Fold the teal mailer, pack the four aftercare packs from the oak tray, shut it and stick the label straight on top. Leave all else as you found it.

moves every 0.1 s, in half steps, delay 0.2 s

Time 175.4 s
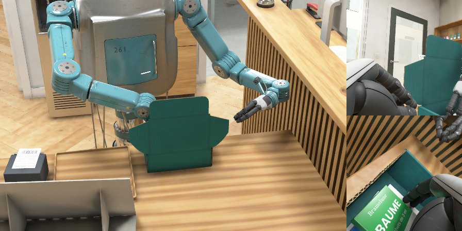C532 R500770633500600500599500516090t515496624i521598625m504602625e409699637 L556748649417549474502550586000t515459624i522449625m504450625e552737735

R488416507t500487495i500513495m500513496e476444479
R457418505t500486494i500512494m500511495e446446479
R422444499e416462484 Li499503499
R399470496e400476493
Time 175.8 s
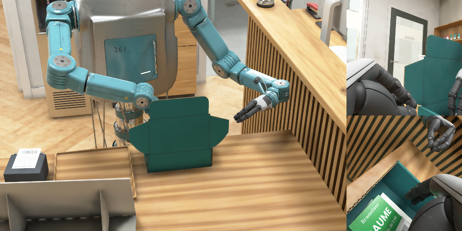C532 R496757634500600499599500516096t515482620i521610621m504613622e403690633 L556748649417549474502550586000t515459624i522449625m504450625e552737735

R390488495e393486502
R389496493e394490511 Li500503499
R389496491t500501499e396490521
R390498489e399490528
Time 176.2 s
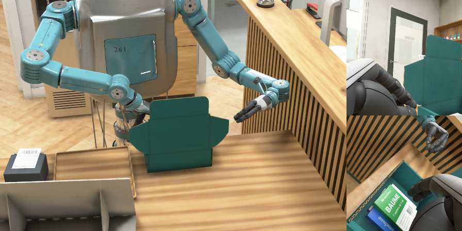C532 R473752633500600499599500516096t515478618i521614619m504615621e381686634 L556748649417549474502550586000t515459624i521449625m504450625e552737735

R389500482t500501500e404492535
R395500465e417494536
R405500448e436496533
R427502426501502502500
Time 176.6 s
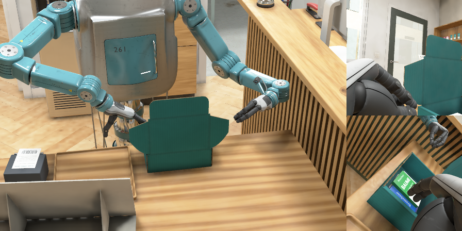C532 R450752629500600500599500516096t515480618i521614619m504615621e360684641 L556748649417549474502550586000t515459624i522449625m504450625e552737735

R452504407
R479504396
R501504392
R516506390e577512467
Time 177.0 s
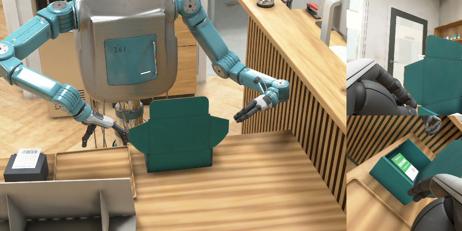C532 R439752610500600500599500515096t515480618i521614619m504615621e359686642 L556748649417549474502550586000t515459624i522449625m504450625e552737735

R522514394e592514467
R522536411e598526475
R521558435e595536485
R514544466
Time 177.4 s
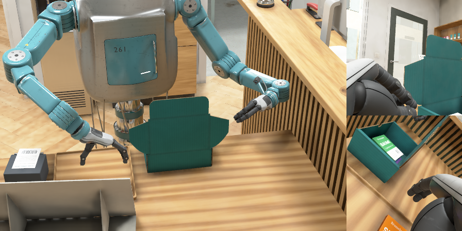C532 R443756589500600501599500515096t515480618i521614619m504615621e377690635 L556748649417549474502550587000t515459624i522449625m504450625e552737735

R506518489
hold
hold
R495524498
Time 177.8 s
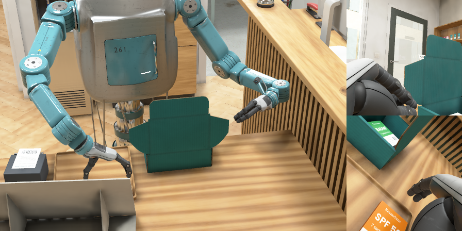C532 R444761584500600500599500515096t515480618i521614619m504615621e385694635 L556748649417549474502550586000t515459624i522449625m504450625e552737735

R492548497
R492558497500498500500
R496556500
R498540501
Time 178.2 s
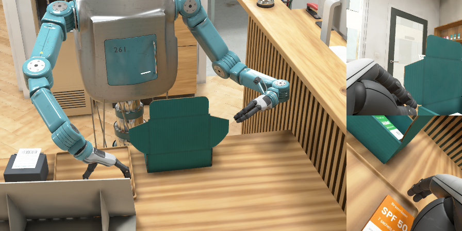C532 R443770584500600500599500516096t515480618i521614619m504615621e389698636 L556748649417549474502550587000t515459624i522449625m504450625e552737735

R500522500
R499508498
hold
hold
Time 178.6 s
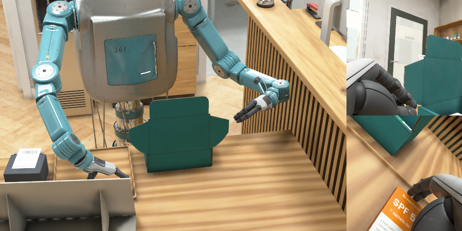C532 R443775584500600500599500516096t515480618i521615619m504615621e394701637 L556748649417549474502550586000t515459624i522449625m504450625e552737735

Rt500501501i500497502m500496502
R500500500t500507504i500492505m500491505
Rt500510505i500488506m500487504
Rt500512505i500487505m500488503 Lt501496499i499504499
Rt500510503i500494502m500495501
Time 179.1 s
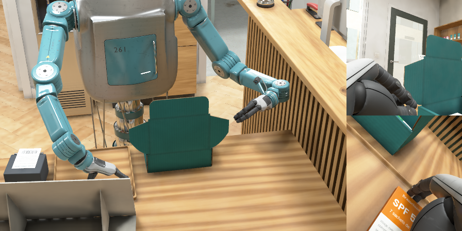C532 R443775584500600500599500516096t515483621i521611622m504610624e394701637 L556748649417549474502550586000t515459624i522449625m504450625e552737735

Rt501500500i500501500
Rt500506502i500498501m500497501 Lt501497499i500503499
Rt500511503i500492502m500494501
Rt500516504i500489503m500493501
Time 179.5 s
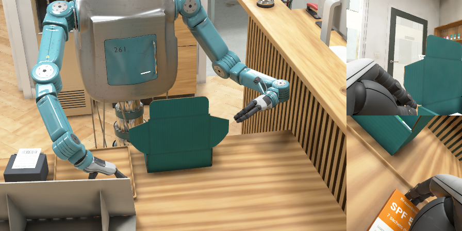C532 R443775584500600500599500516096t515487622i521606624m504605625e393701637 L556748649417549474502550586000t515459624i521449626m504450625e552737735

hold
R500504500t500516504m500493501
hold
hold
R500492500
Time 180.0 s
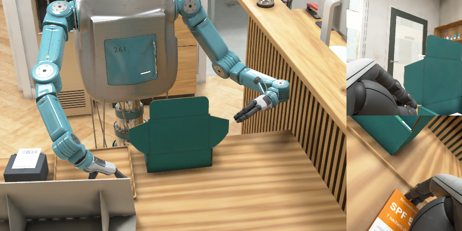C532 R443775584500600500599500516096t515487623i521604625m504604625e393701637 L556748649417549474502550586000t515459624i521449626m504451625e552737735

R500476500
R500440504
R497412514e430448492 Li500502499
R490408534e413442499
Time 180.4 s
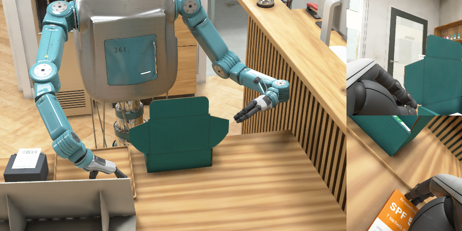C532 R443771584499600500599501516096t515488623i521604625m504604625e388698636 L556748649417549474502550587000t515459624i521449626m504451625e552737735

R484426561e405452510
R482454583e406466523
R484478599e414476528
R487490607e426480530
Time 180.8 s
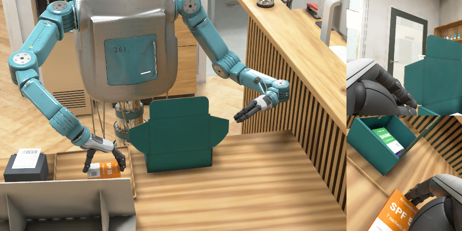C532 R441754593499600499599501516096t515488623i521604625m504604625e369688638 L556748649417549474502550586000t515459624i522449625m504451625e552737735

R493494606
R515492600
R538494595
R564494578
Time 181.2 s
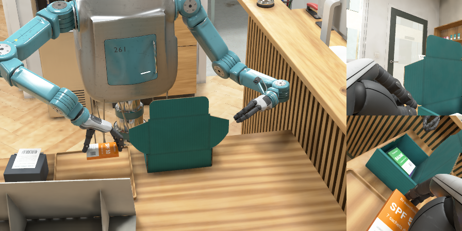C532 R439752615499600499599501516096t515488623i521604625m504604625e356684643 L556748649417549474502550586000t515459624i522449625m504451625e552737735

R584494559502500499500
R597496538e574500464
R603498525e591502463
R605498514e595504468
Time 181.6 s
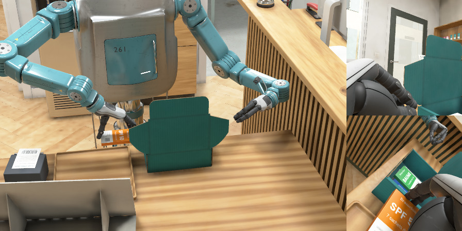C532 R454750630500600500599500516096t515488623i521604625m504604625e365684638 L556748649417549474502550586000t515459624i522449625m504451625e552737735

R607500508e598506475 Li499503499
R607502504e601508483
R605504505e602510491
R603512504e600516501
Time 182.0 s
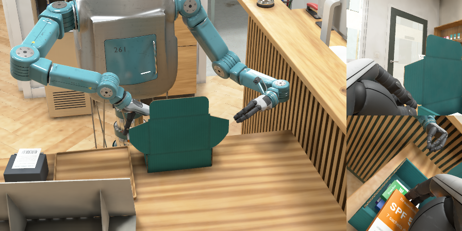C532 R476750633499600500599501516096t515488623i521604625m504604625e387685633 L556748649417549474502550587000t515459624i522449626m504451625e552737735

R595526500e594524509
R566558497e571540515
R533582495e542552518
R509570496e519542514
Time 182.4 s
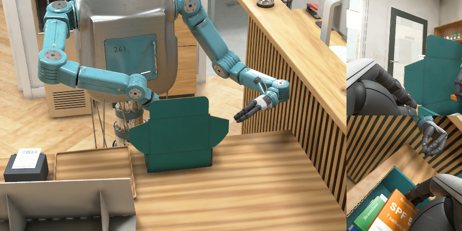C532 R497755634499600501599501516096t515488623i521604625m504604625e406690634 L556748649417549474502550586000t515459624i521449626m504451625e552737735

R501540497t500512503i499493502m500495500
R499516498t500504501i500498501m500498500
R497506499t500499500i500501500m500501500
R497504499t500499500
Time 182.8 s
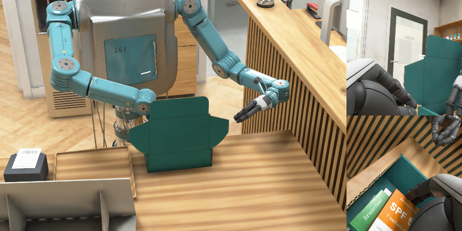C532 R500767633500600500599500516096t515487623i521605624m504604625e409696636 L556748649417549474502550586000t515459624i521449626m504451625e552737735

Rt500499500i500501500m500502500
Rt500498499i500502499m500503499
Rt500495498i500506497m500506498
Rt500493496i500509495m500507497
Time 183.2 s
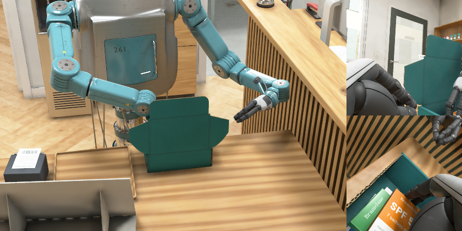C532 R500767633500600500599500516096t515485622i521607624m504606625e409697636 L556748649417549474502550586000t515459624i521449626m504451625e552737735

Rt500496497i500506496m500505497
Ri500502499
Rt503501500i500499500 Li500502499
hold
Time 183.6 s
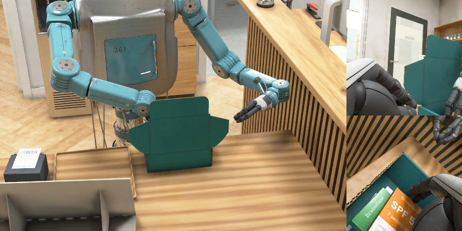C532 R500767633500600500599500516096t515480619i521614619m504613622e409697636 L556748649417549474502550586000t515459624i521449626m504451625e552737735

hold
Rt498500500
Rt497500500
hold
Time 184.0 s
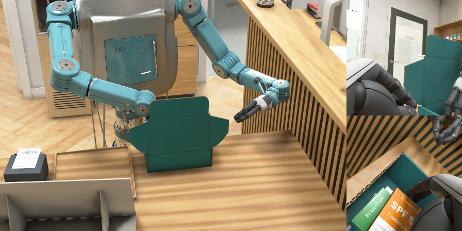C532 R500767633500600500599500516096t516481619i521613620m504613621e409697636 L556748649417549474502550586000t515459624i522449625m504451625e552737735

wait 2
R500478500
R500460500t500503502i500498501m500497502
R499466503t500509504i500493504m500492504
R500484506t500513505i500490506m500488504
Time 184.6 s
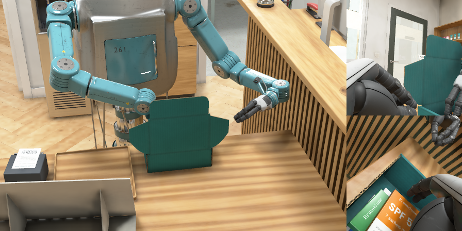C532 R500763633500600500599500516096t515481620i521613620m504613622e408694635 L556748649417549474502550586000t515459624i522449625m504451625e552737735

R500496506494500500500t500511503i500489504m500488502
R500498506488500498500t500507501i500488502m500489500 L500500496i500503499
R499500507486500497500t500504501i500489501m500488500 L495492472506496500500
R499500507486500497500t500501500i500492499m500488500e497486497 L490484448510490498500
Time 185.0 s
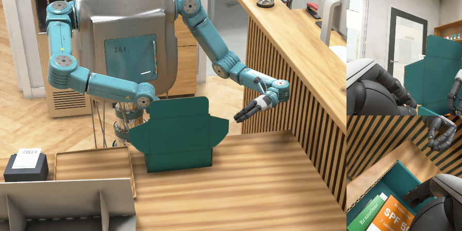C532 R500761634500600496599500516089t515494624i521599626m504598625e408692634 L556748649417549474502550587000t515459624i522449625m504451625e552737735

R498500505486500497500t500501500i500492499m500495500 L487480436512488497500i499503499
R499500507486500497500t500502500i500497500m500495500 L486480434512486497500
R499502507487500499500t500508500i500496500 L489482435514486497500
R499502507486500497500t500512500i500497500 L493484434514486497500
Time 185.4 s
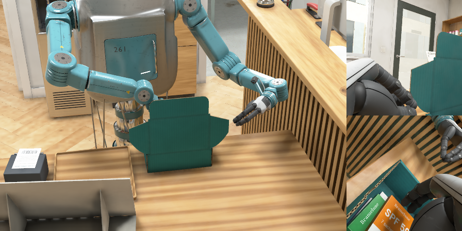C532 R499761635502599485599500516077t515496624i521589625m504588625e407690634 L553745637419552472496543590000t515459624i521449625m504451625e552736729

R499500507486500497500t500504501 L498488432512486497500
R499500507486500497500t499500500e498502501 L503494432512486497500
R499500507484500498500t500503500 L505496433512486497500
R500500506484500498500i500497500m500498500 L503498434514486497500
